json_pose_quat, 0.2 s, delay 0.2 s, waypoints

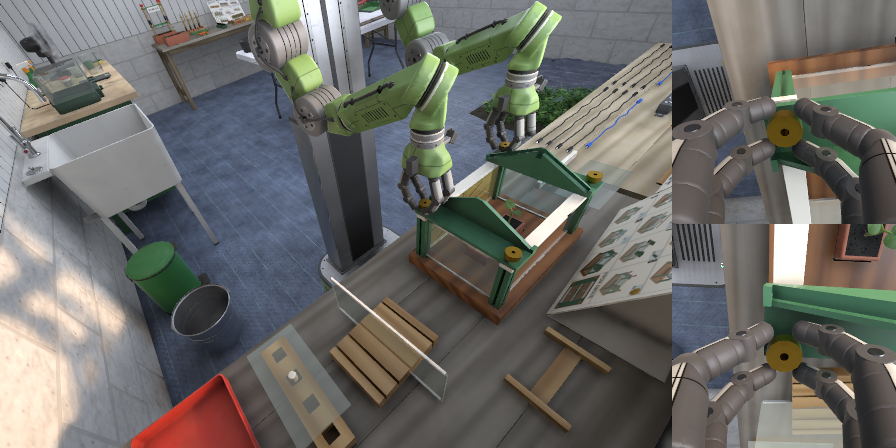R 415 -151 204, 0 0 -100, 100 7 0, 13, tips 18 -15 146, 18 14 146, -18 14 147, -18 -15 146. L 416 149 205, 0 0 -100, 99 -17 0, 13, tips 18 14 147, 18 -14 146, -18 -14 147, -18 15 147. Base. Camera 753 -567 661, -64 36 -68, 61 78 -17
{"right": {"position": [0.415, -0.151, 0.204], "rotation": [0.001, 0.682, 0.732, 0.002], "gripper": 0.013, "thumb": [0.018, -0.015, 0.146], "index": [0.018, 0.014, 0.146], "middle": [-0.018, 0.014, 0.147], "ring": [-0.018, -0.015, 0.146]}, "left": {"position": [0.416, 0.149, 0.205], "rotation": [0.001, -0.764, -0.645, 0.002], "gripper": 0.013, "thumb": [0.018, 0.014, 0.147], "index": [0.018, -0.014, 0.146], "middle": [-0.018, -0.014, 0.147], "ring": [-0.018, 0.015, 0.147]}, "base": [0.000, 0.000, 0.000]}

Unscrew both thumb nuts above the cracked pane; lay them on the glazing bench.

{"right": {"rotation": [0.001, 0.907, 0.421, 0.001], "gripper": 0.002, "thumb": [0.018, -0.009, 0.146], "index": [0.018, 0.009, 0.146], "middle": [-0.018, 0.009, 0.147], "ring": [-0.018, -0.009, 0.146]}, "left": {"position": [0.416, 0.149, 0.204], "rotation": [0.000, -0.951, -0.310, -0.001], "gripper": 0.001, "thumb": [0.018, 0.008, 0.147], "index": [0.018, -0.009, 0.146], "middle": [-0.018, -0.009, 0.147], "ring": [-0.018, 0.009, 0.147]}, "base": [0.000, 0.001, 0.000]}
